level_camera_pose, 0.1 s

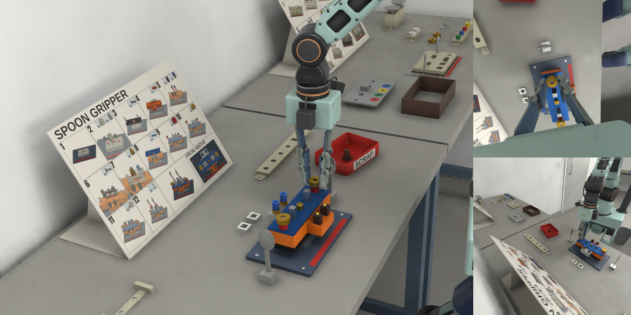R 106 702 1177, 0 100 0, 90 0 -44, 25. Base. Camera 814, -4 48 87, 100 8 0
R526676544500600500590500456025 B500500500

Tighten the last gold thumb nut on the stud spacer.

R526676544500600500560500420017
